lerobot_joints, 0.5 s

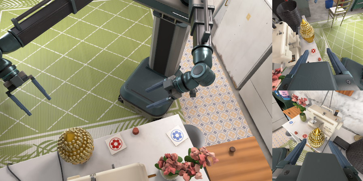R joints 6 206 235 49 -88 -89, 915 -79 392, 12 75 -66, 99 -15 1, 80. L joints 26 62 92 46 -83 -84, 650 267 386, 41 -60 -69, -82 -57 0, 65. Torso joints 858. Camera 1041 439 1170, -43 -26 -86, -54 84 2
{"right_j1.pos": 5.9, "right_j2.pos": 206.2, "right_j3.pos": 234.9, "right_j4.pos": 48.9, "right_j5.pos": -87.8, "right_j6.pos": -88.6, "right_grip.pos": 100, "left_j1.pos": 25.6, "left_j2.pos": 62.1, "left_j3.pos": 92.3, "left_j4.pos": 46.3, "left_j5.pos": -83.4, "left_j6.pos": -83.7, "left_grip.pos": 81, "t1.pos": 857.6}

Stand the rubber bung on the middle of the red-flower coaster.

{"right_j1.pos": 6.1, "right_j2.pos": 206.1, "right_j3.pos": 234.8, "right_j4.pos": 50.0, "right_j5.pos": -87.9, "right_j6.pos": -88.8, "right_grip.pos": 100, "left_j1.pos": 26.0, "left_j2.pos": 62.0, "left_j3.pos": 92.2, "left_j4.pos": 47.6, "left_j5.pos": -83.6, "left_j6.pos": -84.1, "left_grip.pos": 81, "t1.pos": 799.7}
